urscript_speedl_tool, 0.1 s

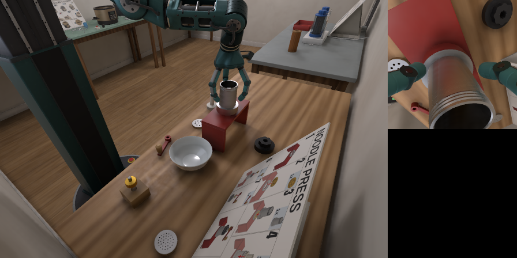R 100 356 606, 0 97 -25, 2 -25 -97, 71, tips 0 -44 152, 38 22 153, -38 22 153. Base. Camera 526, -3 64 77, 100 5 0

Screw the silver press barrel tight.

speedl(in_tool([0.000, 0.002, -0.008, -0.04, 0.53, -1.96]), a=5)
rq_move(130)
set_thumb([0.000, 0.000, 0.000])
set_index([0.000, 0.000, 0.000])
set_middle([0.000, 0.000, 0.000])
set_base([0.000, 0.000, 0.00])
